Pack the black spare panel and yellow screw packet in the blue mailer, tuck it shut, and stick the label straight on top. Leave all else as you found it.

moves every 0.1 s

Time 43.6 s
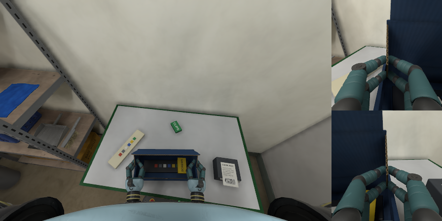C553 R533675296508507599600502492000t519494630i519506630m481506630r481494630e567614210 L456676297495507600600497505000t519507630i519494630m481495630r481507630e421614211 E500553

L499506499506504502500
hold
hold
hold
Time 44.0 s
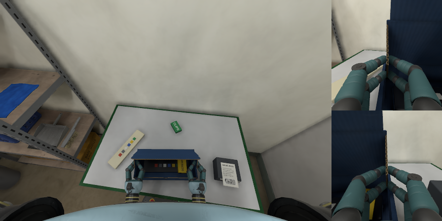C553 R533677295505502600600501495000t519494630i519506630m481506630r481494630e567615213 L455677296498502600600498502000t519507630i519494630m481495630r481507630e421615213 E500553

Lt500486493i500522487m500522487r500478488
L501501500t500496498i500507497m500507497r500493497
Lt500501500i500499500m500499500r500501500
L501501498t500503500i500497500m500497500r500503500
L501500492t500505500i500494500m500494500r500505500
L499499484t500519501i500480500m500479500r500519500
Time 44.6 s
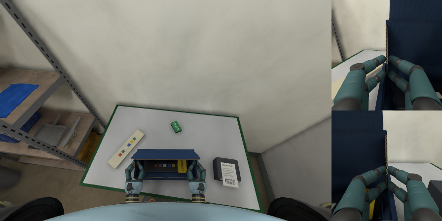C553 R533677295505502600600501495000t519494630i519506630m481506630r481494630e567615213 L456677295498502600600499502004t519510630i519490631m481490631r481510630e421615213 E500553

L492498472t500522501i500472499m500472499r500522501
L483496465i500480499m500473497
L468494470i500491500m500489500
L455492482499502500500i500499500m500500501
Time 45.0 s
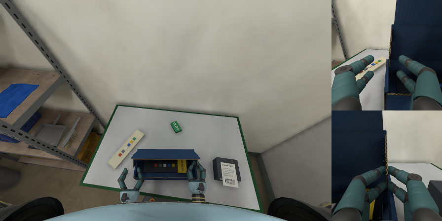C553 R533677295505502600600501495000t519494630i519506630m481506630r481494630e567615213 L451676285498502600600499502049t519532631i519466631m481463630r481531631e416611208 E500553

L451489499494512502500m500505501
L457485514489523504500
L472480533486534506500
L487476550485540507500
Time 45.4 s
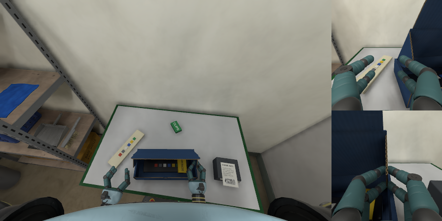C553 R533677295505502600600501495000t519494630i519506630m481506630r481494630e567615213 L437671288519512597598501481049t519532631i519467631m481467631r481532631e395600210 E500553

L502471563486542508500
L513467569488542510500
L524462568489540515500
L530459561491537519500
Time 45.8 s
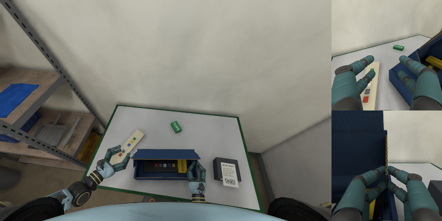C553 R533677295505502600600501495000t519494630i519506630m481506630r481494630e567615212 L441662308559529575578504437049t519532631i519467631m481467631r481532631e376587231 E500553

L530462545493529521500
L528468529495521521500
L527473517496514519500
L527476510497511518500
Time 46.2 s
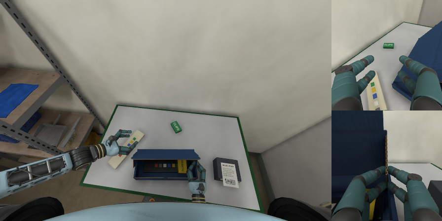C553 R533677295505502600600501495000t519494630i519506630m481506630r481494630e567615212 L452651320569549554554514417049t519532631i519467631m481467631r481532631e371577248 E500553

L532476505496510520500
L540475500495511524500
Rt500522487r500527483 L552473495493513529500
L560473490490514532500e529509565
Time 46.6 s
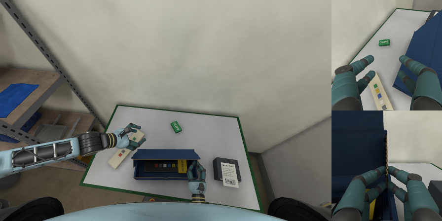C553 R533677295505502600600501495000t519494630i519506630m481506630r481494630e567615212 L464643321559568543540522411049t519532631i519467631m481467631r481532631e373573261 E500553

L567474486488514534500e549515582
L571477483485514537500e575514595
L570483480483515538500e597507594
L564491475480515538500
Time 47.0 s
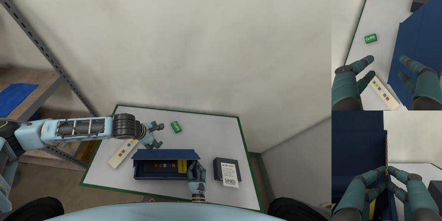C553 R533677295505502600600501495000t519494630i519506630m481506630r481494630e568615212 L486637315533592522516518403049t519532631i519467631m481467631r481532631e393578289 E500553

L551498472480513533500
L532505471483510525500
L516509473488506516500
R499501501t500522486m500471480 L505512477
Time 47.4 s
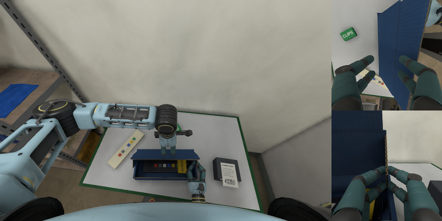C553 R532677295505502600600501495000t519494630i519506630m481506630r481494630e566615212 L497638305502600501500501400049t519532631i519467631m481467631r481532631e419578303 E500553

L501512480
L500512482
L500512482
L500514483
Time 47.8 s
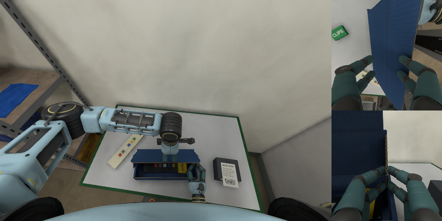C553 R533677295505502600600501495000t519494630i519506630m481506630r481494630e567615212 L498641299500600498499498400048t519531631i519467631m481467631r481531631e422580302 E500553

L500517483r500502500
L499521484t500503501
L499525487r500504500
L499529491t500504501
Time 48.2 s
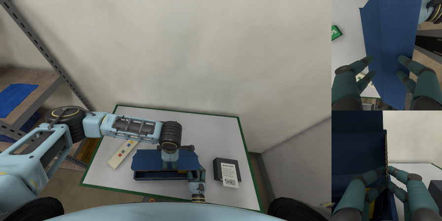C553 R533677295504501600600501496000t518494629i519506630m481506630r481494630e567615212 L498647294500600498499498400047t519531631i519467631m481467631r481531631e422584301 E500553

L499531497t500504501r500504500
L499531502r500504501
L499529508e504506497
L499525514t500504501r500499500
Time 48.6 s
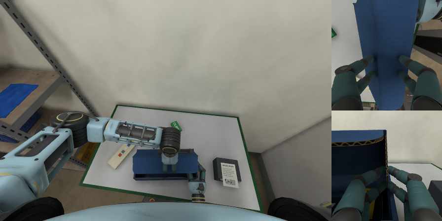C553 R533677295504501600600501495000t518494629i519506630m481506630r481494630e567615212 L498656294500600497499497400049t519532631i519467631m481467631r481535631e423587299 E500553

L499519515
L499513511t500501500i500501500m500501500r500499499
L499507506t500495499i500506499m500506499r500493499
Lt500492499i500509499m500509499r500489499
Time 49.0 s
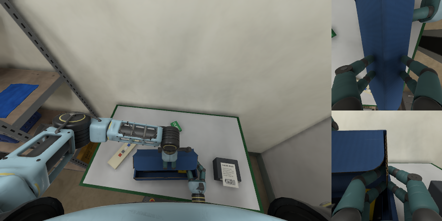C553 R533677295505502600600501495000t518494629i519506630m481506630r481494630e567615212 L498661298500600497499497400050t519535631i519468631m481469631r481536631e424588299 E500553

L499502502501500500500
L499501501
Lr500492499
Rt500518490i500475484m500475485r500522487 Lt500496500i500504500m500504500r500494500
R500500498t500507497i500490495m500490495r500509496 Lt500497500i500502500m500502500r500496500
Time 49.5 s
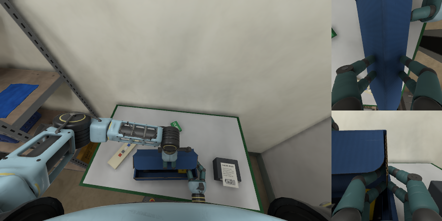C553 R533677295505502600600501495000t519494629i519506630m481506630r481494630e567615212 L498661298500600498499498400046t519533631i519470630m481471631r481534631e424588299 E500553

R500500497t500499500i500501500m500501500r500499500 Lt500498500i500501500m500501500r500497500
Rt500497500i500503500m500503500r500497500 Li500501500m500501500r500498500
R499500496t500496500i500504500m500504500r500495500 Lt500499500i500499500m500499500r500499500
R499499490t500487500i500513499m500512499r500487500
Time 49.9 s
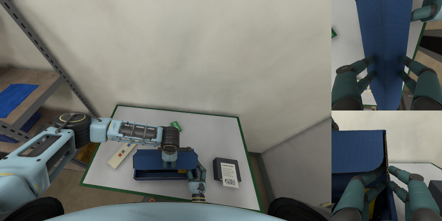C553 R533677295505502600600501495004t519491630i519510631m481511631r481491630e567615212 L498661298500600498499498400048t519534631i519469631m481470631r481535631e424588299 E500553

R499498482t500489501i500514500m500513500
R506497472i500509500m500511499 Lt500497500i500502500m500502500r500497500
R515496465i500503500m500504500 Li500504500m500504500r500495500
R531494469m500499500 Lt500496500
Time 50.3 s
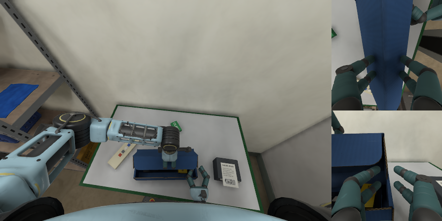C553 R534676287505502600600502495026t519480631i519522631m481523631r481479631e569613208 L498661298500600498499498400048t519534631i519469631m481470631r481535631e424588299 E500553

R544491481500499501500t500499500 Li500503500m500503500
R549489504496491505500 Lt500497500i500502500m500502500r500497500
R546487527490481511500 Lt500498500i500501500m500501500r500498500
R532487551484473517500 Lt500499500r500499500
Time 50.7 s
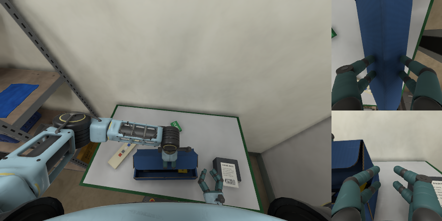C553 R549673286496507600600507504026t519479631i519521631m481521631r481479631e584605207 L498661299500600498499498400048t519533631i519469631m481469631r481534631e424588299 E500553

R518488568480471521500 Li500500499m500500499
R503489578476472522500 Li500499500
R492489580472474521500 Li500501500
R480490574468477516500 Lt500497499i500503500m500503500r500497499
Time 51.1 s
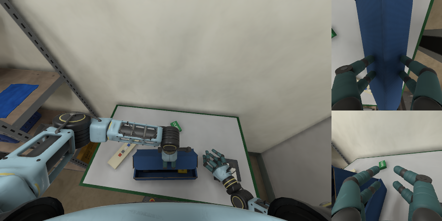C553 R551670309460525588589535530026t519479631i519521631m481521631r481479631e604597225 L498661298500600498499498400049t519534631i519468631m481469630r481535631e424588299 E500553

R469492565465480511500 Lt500496499i500505500m500504500r500495499
R459496554463484504500
R450500544463487498500
R441506533462489492500 Li500503500m500502500
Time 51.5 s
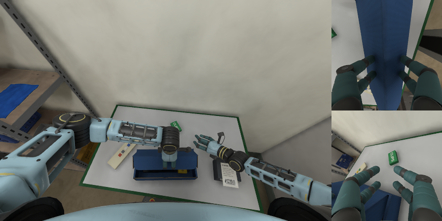C553 R539670328441551563578556528026t519479631i519521631m481521631r481479631e608593248 L498661298500600498499498400048t519533631i519469631m481470630r481534631e424588299 E500553

R432512524460490488500 Lt500497500i500502500r500496500
R428519514459490485500 Lm500501500r500497500
R430525505458490483500e434517571 Lt500498500i500501500
R441529497461491483500e428515561
